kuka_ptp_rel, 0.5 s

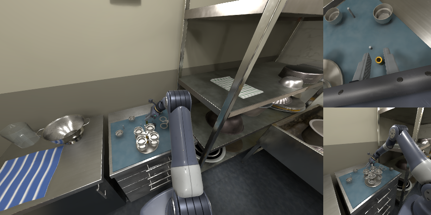R joints 16 55 64 50 66 73, 659 -8 71, 26 66 -71, 93 -38 -1, 28. Torso joints 502. Base. Camera 22 120 671, 73 -30 -61, -38 -93 0

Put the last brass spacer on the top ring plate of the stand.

PTP_REL {A1 0.08, A2 2.59, A3 0.49, A4 1.05, A5 -1.86, A6 -2.67}
GRIP(25.1)
